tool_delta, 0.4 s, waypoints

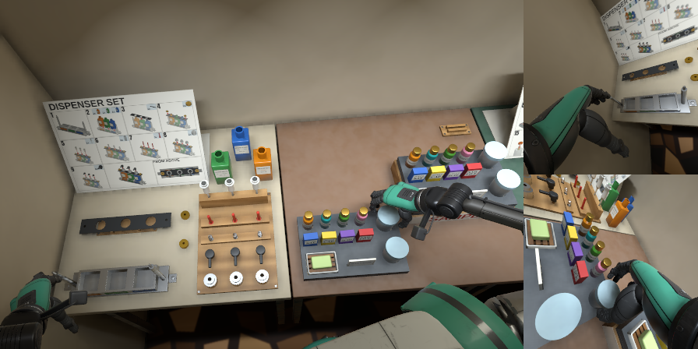R 284 969 421, 0 100 -2, -75 1 66, 64, tips 16 7 124, 24 86 125, 7 87 125, -10 40 63, -22 40 57. L -465 815 170, 0 100 1, 55 1 -83, 96, tips 15 12 123, 21 -106 124, 4 -106 125, -13 -107 122, -28 -104 102. Base. Camera 1056, -5 87 50, 100 6 0

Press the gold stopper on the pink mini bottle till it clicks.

R502502487498500499501t500500500i500500500m500500500r500500503l500500501
